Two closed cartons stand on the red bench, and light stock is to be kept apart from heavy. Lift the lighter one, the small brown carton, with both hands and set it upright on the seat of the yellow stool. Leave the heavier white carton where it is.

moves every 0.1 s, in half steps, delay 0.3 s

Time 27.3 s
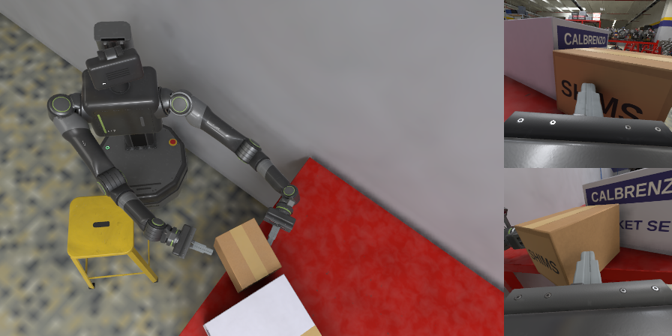C566 R509855318594508466465508407000e410872389 L562854327457497410410503543000e546879434

R498494490493514497500 L504496491
R497494497496508499500 L501496496502498500500
R496496501 L498496499
R497496505500502500500
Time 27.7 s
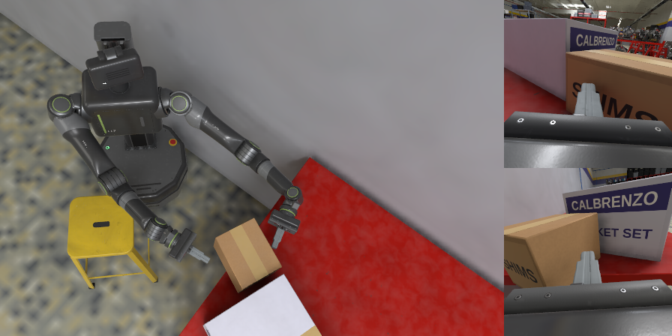C566 R508854311586502450450502414000e411873390 L566853324461500408408500539000e544875430

hold
hold
hold
hold
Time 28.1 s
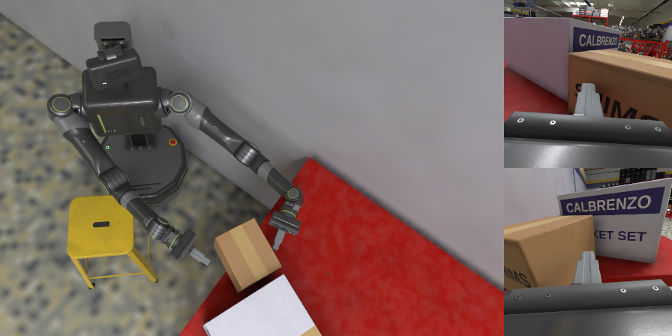C566 R508853309584501446446501416000e412872390 L567853323462501408408499538000e544873429

L488498503
L480498501
R497498507 L471498499
R499498506 L462498496
R499498506498500499500 L454496496500502500500
